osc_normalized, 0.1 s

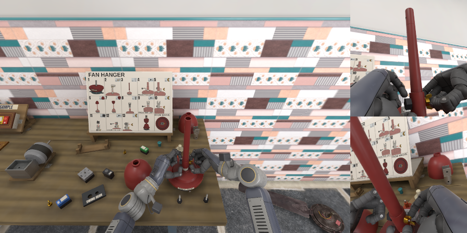R 523 -55 847, 3 82 -57, 100 0 7, 6, tips 17 32 106, 18 61 107, 6 44 74, -10 40 66, -21 39 59. L 533 -28 850, 50 -80 -33, -57 -2 -82, 17, tips 19 -24 106, 17 -70 107, 6 -44 74, -10 -41 63, -21 -39 59. Base. Head 0 36. Camera 120 0 1377, 81 0 -59, 0 -100 0

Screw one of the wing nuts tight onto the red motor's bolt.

[0.000, 0.000, 0.000, 0.000, 0.000, 0.000, 0.89, 0.000, 0.000, 0.000, 0.000, 0.000, 0.000, 0.000, 0.000, 0.000, 0.000, 0.000, 0.000, 0.000, 0.000, 0.000, -0.001, 0.039, 0.000, 0.000, 0.000, 0.000, 0.60, -0.002, 0.006, -0.001, 0.000, 0.000, 0.000, 0.000, 0.000, 0.000, 0.000, 0.000, 0.008, 0.000, 0.000, 0.000, 0.000, 0.000, 0.000, 0.000, 0.000]
